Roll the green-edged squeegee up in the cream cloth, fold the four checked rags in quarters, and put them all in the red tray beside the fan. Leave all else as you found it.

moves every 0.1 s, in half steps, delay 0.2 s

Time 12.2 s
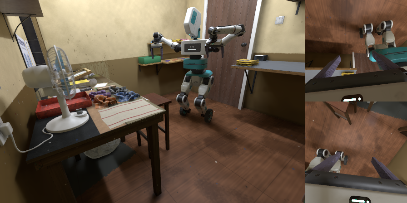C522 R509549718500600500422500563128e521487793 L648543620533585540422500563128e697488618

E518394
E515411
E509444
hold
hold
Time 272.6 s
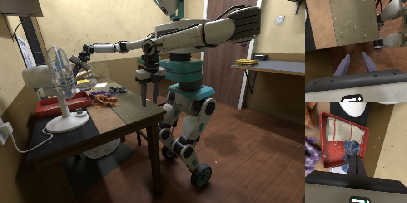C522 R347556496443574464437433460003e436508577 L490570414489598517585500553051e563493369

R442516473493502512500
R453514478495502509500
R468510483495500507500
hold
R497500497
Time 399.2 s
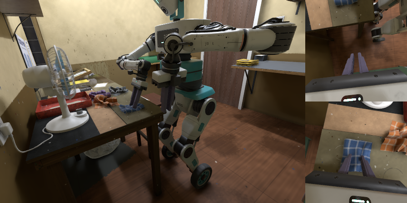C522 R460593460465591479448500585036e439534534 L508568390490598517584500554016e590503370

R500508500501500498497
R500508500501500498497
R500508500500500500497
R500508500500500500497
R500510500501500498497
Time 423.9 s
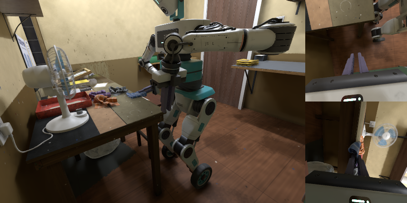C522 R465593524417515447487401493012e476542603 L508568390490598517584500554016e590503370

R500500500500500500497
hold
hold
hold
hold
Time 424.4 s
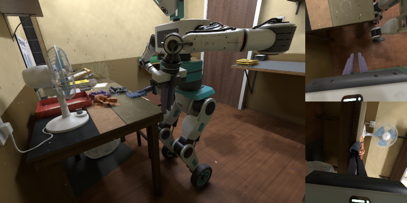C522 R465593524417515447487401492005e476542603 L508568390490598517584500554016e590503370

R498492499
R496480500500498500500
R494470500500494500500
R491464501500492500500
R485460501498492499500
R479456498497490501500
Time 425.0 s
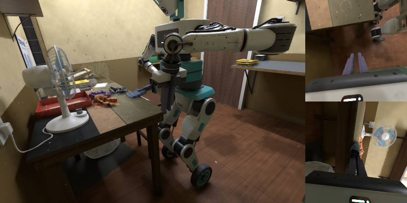C522 R464589524418515445487401492005e474539605 L508568390490598517584500554016e590503370

R473454498499486504500
R466454500499482504500
R461454500497482503500
R460454497497482503500
R457460494499486502500
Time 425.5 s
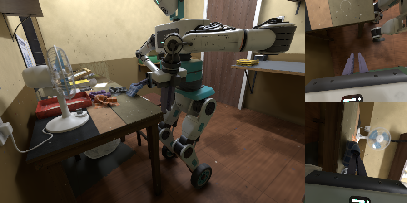C522 R458577524425514436490401491005e468522610 L508568390490598517584500554016e590503370

R453466493500488500500
R452468492500490500500
R453468493500490500500
R464474494500492500500
R474482496500494500500
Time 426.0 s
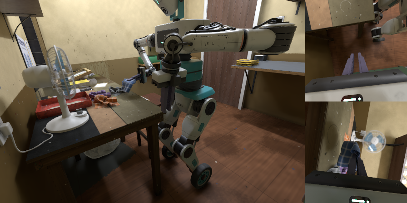C522 R446566522434512426492401491005e466500613 L508568390490598517584500554016e590503370

R486492497
hold
hold
hold
hold
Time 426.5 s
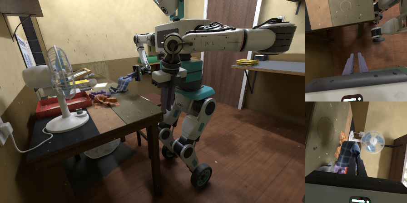C522 R440562521437512423492401491005e467492614 L508568390490598517584500554016e590503370

hold
hold
hold
hold
hold
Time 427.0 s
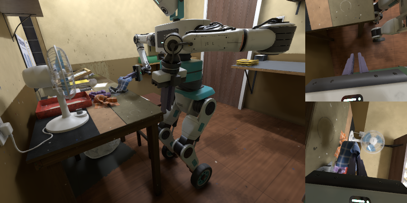C522 R440562521437512423492401491005e467492614 L508568390490598517584500554016e590503370

hold
hold
hold
hold
hold
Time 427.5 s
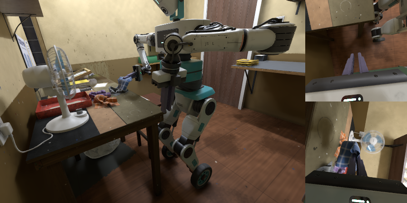C522 R440562521437512423492401491005e467492614 L508568390490598517584500554016e590503370

hold
R481496499
R458492497503502499500
R437488497503502497500
R424484496504502495500
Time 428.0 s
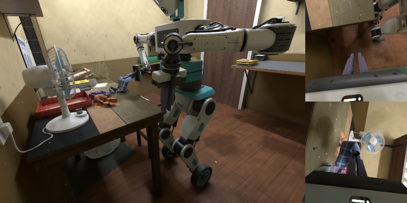C522 R438562521437512423492401491005e467492614 L508568390490598517584500554016e590503370

R418484496506502496500
R416484495506502496500
R416486491506506496500
R416490489507510494500
R416492485507512494500
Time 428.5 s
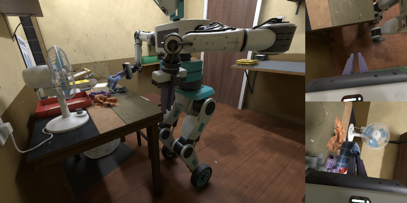C522 R418558520437518424488402487005e469485614 L508568390490598517584500554016e590503370

R417494483507514494500
R417494483507514492500
R416494485507514492500
R417494483507514494500
R419498482507512494500
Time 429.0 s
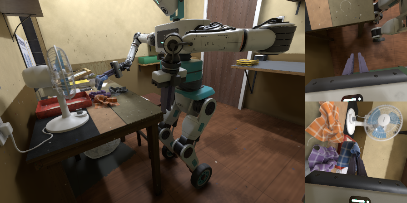C522 R394556516430526433481403482005e466491614 L508568390490598517584500554016e590503370

R421502476507510494500
R422504470504508495500
R423506466504508495500e461554461
R423506466504506495500
R423504466503506497500
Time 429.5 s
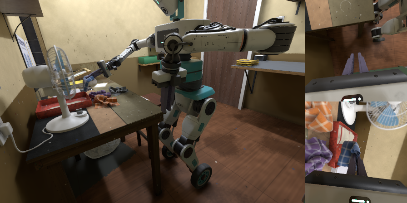C522 R372555509426533442474406480005e459506608 L508568390490598516584500554016e590503370

R425508467504506495500
R425508467504508495500
R425506467504508495500
R425508467504508495500
R425508467503506497500
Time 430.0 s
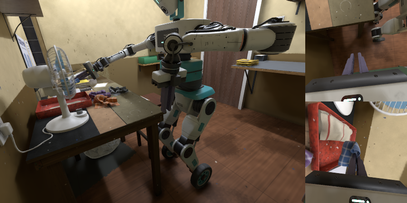C522 R350556500424538447469407479005e447515593 L508568390490598516584500554016e590503370

R438514472503504499500
R451520477503502499500
R457524477
R458522475
R460522476
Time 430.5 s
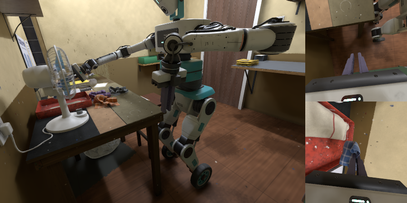C522 R332559491423541450466409478005e437517575 L508568390490598516584500554016e590503370

R461520479
R469516481
R477508487
R487502495
R496500500
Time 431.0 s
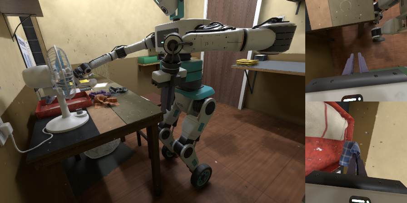C522 R321564485423541451466409478005e432515559 L508568390490598516584500554016e590503370

hold
hold
hold
hold
hold
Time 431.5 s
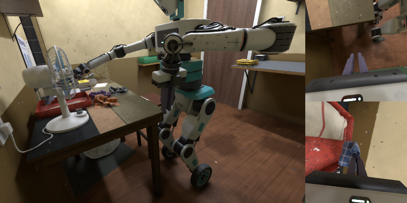C522 R320565484423541451466409478005e432514556 L508568390490598517584500554016e590503370

hold
hold
hold
R497506497
R494514493
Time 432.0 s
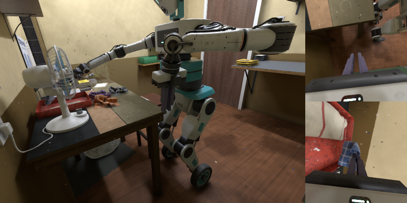C522 R320565484423541451466409478005e432514556 L508568390490598517584500554016e590503370

R491520490
R489526489
R490530492500502500500
R490522494
R491520495
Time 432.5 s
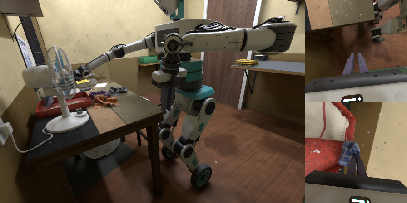C522 R318569482423541451466409478005e431513549 L508568390490598516584500554016e590503370

R495516496501500498500
R500518500503500497500
R506520507504500495500
R515518510504500495500
R522514515505500493500
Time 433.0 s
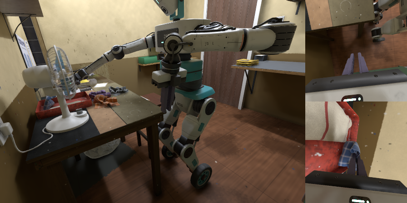C522 R317575481423542451465409478005e432514538 L508568390490598516584500554016e590503370

R526510516504500491500
R527508515505498491500
R527510515506498490500e501492543
R527512515506500490500e500494539 Le500496500
R521508512505500491500e501494526
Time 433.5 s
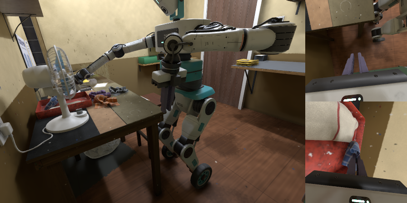C522 R322578485426548453459412474005e431511548 L508568390490598517584500554016e590503370

R516506508505500493500
R509506504
hold
hold
hold
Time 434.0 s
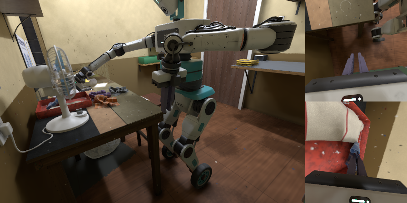C522 R327580487429555456453417471005e431510554 L508568390490598517584500554016e590502370

hold
R496488499501500496500
R494474498505500493500
R493468495507500488500
R493468495509500487500
R493468495511500483500
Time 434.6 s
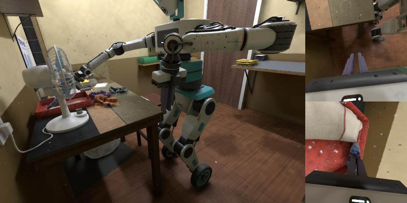C522 R326578487431557456452418469005e430507553 L508568390490598517584500554016e590502370

R491466496514500480500
R496474494512498481500
hold
hold
hold
